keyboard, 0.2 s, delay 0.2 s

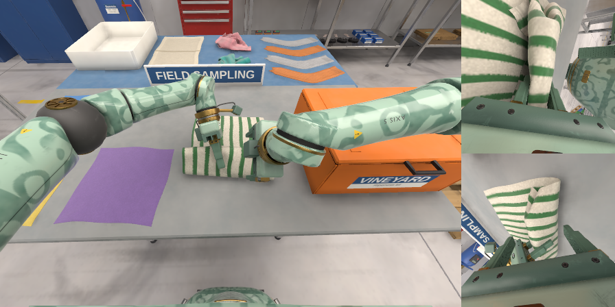R 52 366 283, -24 84 49, 0 51 -86, 98. L -28 431 309, 26 74 -63, 1 -65 -76, 30. Base. Head 0 52. Camera 471, 0 78 62, 100 0 0

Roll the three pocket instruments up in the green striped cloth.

R> a1 f2 s1 i1 L> s1 k4 x6
